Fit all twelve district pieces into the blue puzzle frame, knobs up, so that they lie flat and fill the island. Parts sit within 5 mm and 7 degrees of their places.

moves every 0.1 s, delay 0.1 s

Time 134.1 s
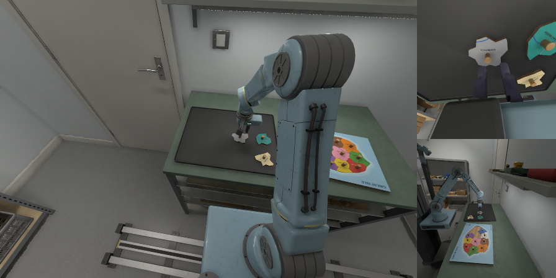C552 R536645379501600501599499488022e541536322

hold
R500500500
R500501500
R500507500
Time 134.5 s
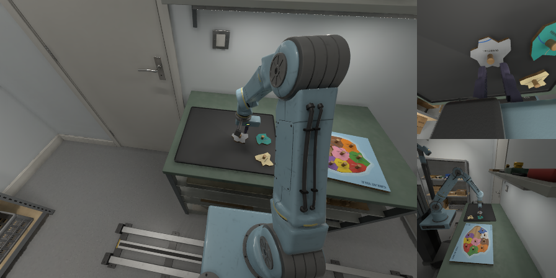C552 R536646379501600501599499487022e540536322

R500514500
R500517500500500501500
R500517500
R501513500
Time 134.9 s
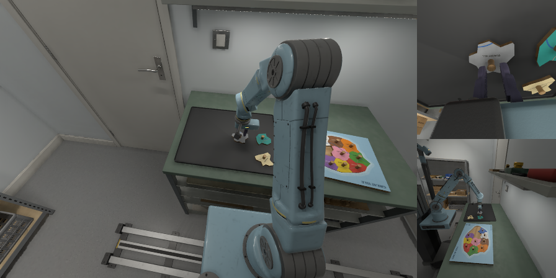C552 R536652379500600501599500487022e540539325

R501508499
R501503499
R501501500
hold
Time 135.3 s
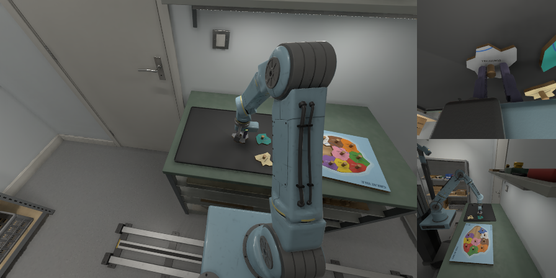C552 R536655379500600501599500487022e541540327

R500500500500501500478
R500500500
hold
hold
hold
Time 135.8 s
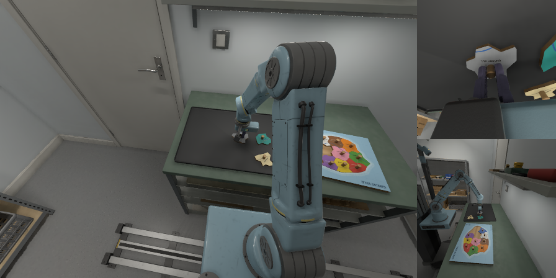C552 R536655379500600501599500487014e540541327

hold
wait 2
R501490500
R503480500
R512472497500499500500
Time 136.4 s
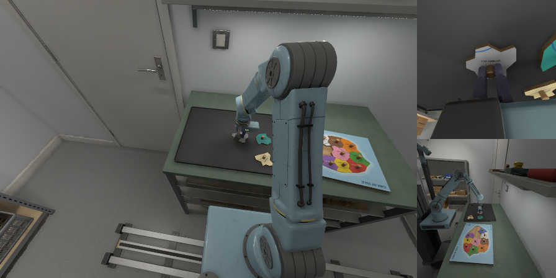C552 R536653379500600501599500487013e541540326

R523470495
R536475492
R545483491
R549491491
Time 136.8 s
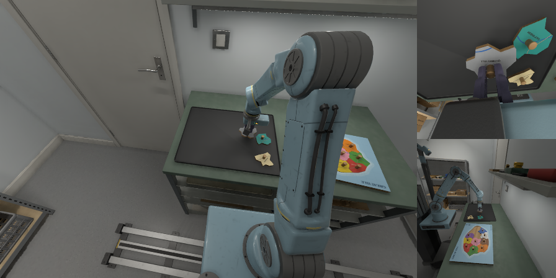C552 R544642377500600501599500488013e546533318

R550496490500499500500
R551499489
R551500489
R551500489500499500500
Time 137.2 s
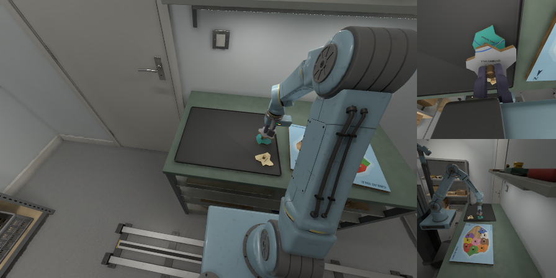C552 R568639372500600501599500488013e557531314

R551500490
R551500490
R550500490
R550500490500499500500
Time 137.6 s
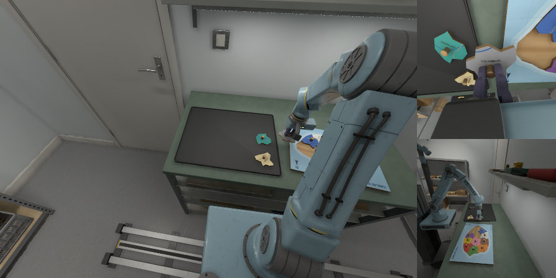C552 R591639367500600501599500489013e568532312

R551500490
R551501490
R550504489
R547508490
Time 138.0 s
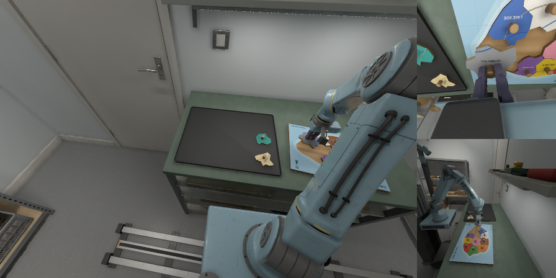C552 R613639363500600500600500490013e580535311

R541511492500499500500
R532516494
R522520495
R512519498
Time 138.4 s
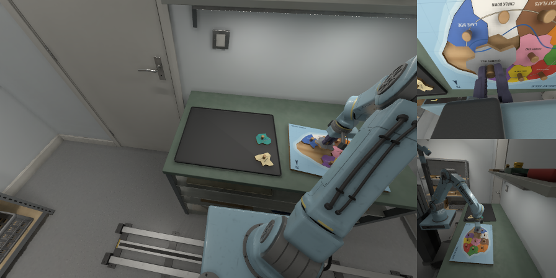C552 R631644359499600500600501491013e591540312

R504515499
R500508500
hold
R500500500
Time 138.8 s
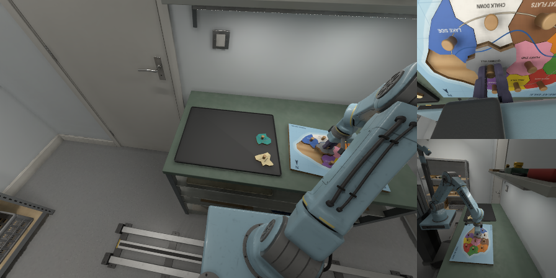C552 R634650358500600500600500491013e594544314

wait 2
R500500500
R500501500501500500500
R500502500
R500503500
R500504500
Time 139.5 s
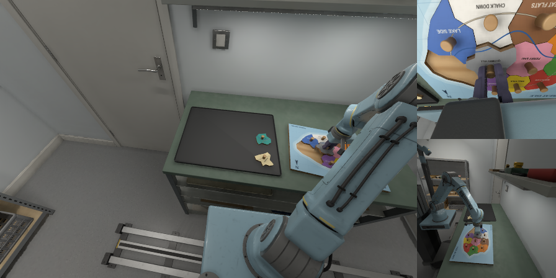C552 R634651358500600501600500491013e595544313

R500505500
R500505500
R500505501
hold
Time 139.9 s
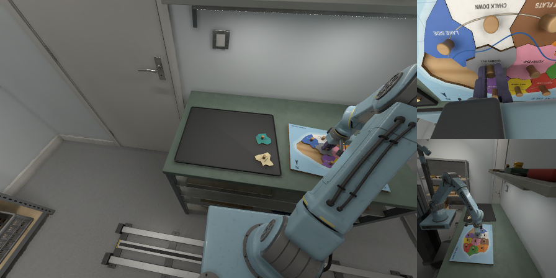C552 R634653358500600501600500491013e595545314

R500501500
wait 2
R500500500500500500510
R500500500500500500509
hold
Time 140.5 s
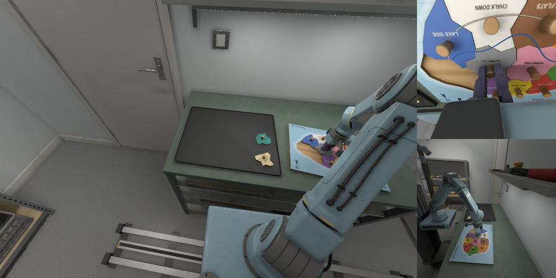C552 R634654358500600501600500491016e596546314

hold
hold
hold
R499490500
R496480501
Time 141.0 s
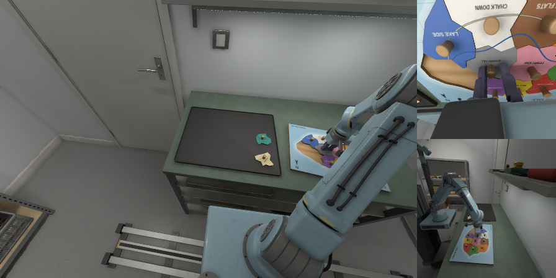C552 R634654358500600501600500491023e596546314

R486474503500503499500
R474475507499507500500
R463480511500509500500
R456488512500511500500
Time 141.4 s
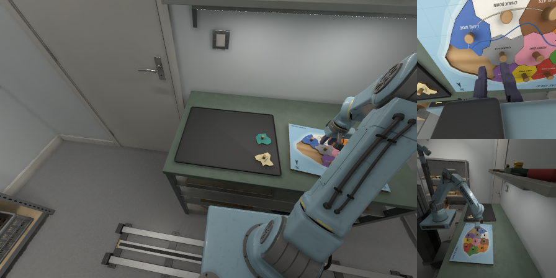C552 R626643360500600501599500484023e588540312

R452494513499512500500
R451498513499512500500
R452499513500512500500
R452500513500512500500
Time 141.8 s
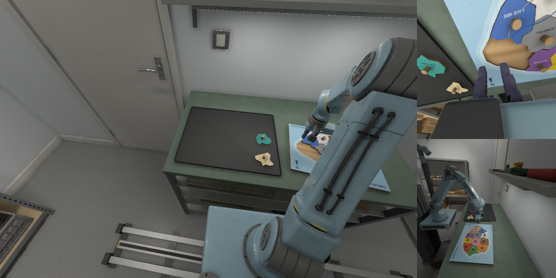C552 R605640366501600501594500467023e575535314

R451500513500511500500
R452501513500512500500
R453502513500512500500
R455503513499511500500
